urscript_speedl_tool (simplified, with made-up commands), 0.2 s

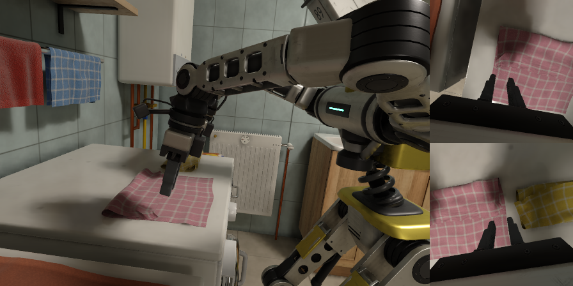R -72 203 729, -33 95 0, 0 0 100, 26. L -77 204 498, -21 98 1, 5 0 100, 26. Base. Camera 1120, 2 22 98, 100 -8 0

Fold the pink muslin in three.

right: speedl(in_tool([-0.073, 0.000, -0.086, 0.01, 0.07, 0.00]), a=5)
right: rq_move(195)
left: speedl(in_tool([-0.080, 0.007, -0.080, 0.04, 0.37, 0.01]), a=5)
left: rq_move(196)
set_base([0.000, 0.000, 0.00])
